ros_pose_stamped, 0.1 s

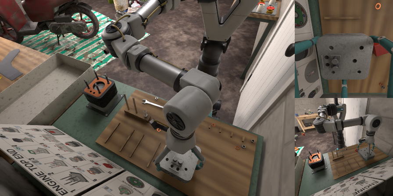R 647 -68 86, 0 0 -100, -76 65 0, 131, tips 0 -70 199, 64 38 200, -61 37 200. Base. Camera 846 -63 662, -57 -25 -78, -32 94 -7
pose: {position: {x: 0.6466, y: -0.0675, z: 0.0855}, orientation: {x: -0.418, y: 0.909, z: -0.002, w: 0.001}}
gripper: {position: 0.1314}
thumb: {thumb_x: 0.0000, thumb_y: -0.0702, thumb_z: 0.1994}
index: {index_x: 0.0642, index_y: 0.0379, index_z: 0.1999}
middle: {middle_x: -0.0610, middle_y: 0.0373, middle_z: 0.2004}
base: {forward: 0.0000, left: 0.0000, turn_left: 0.000}

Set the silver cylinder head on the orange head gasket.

pose: {position: {x: 0.6216, y: -0.1198, z: 0.1303}, orientation: {x: -0.418, y: 0.909, z: 0.000, w: 0.001}}
gripper: {position: 0.1160}
thumb: {thumb_x: 0.0000, thumb_y: -0.0323, thumb_z: 0.1983}
index: {index_x: 0.0125, index_y: 0.0046, index_z: 0.1949}
middle: {middle_x: -0.0110, middle_y: 0.0083, middle_z: 0.1954}
base: {forward: 0.0001, left: -0.0001, turn_left: 0.000}
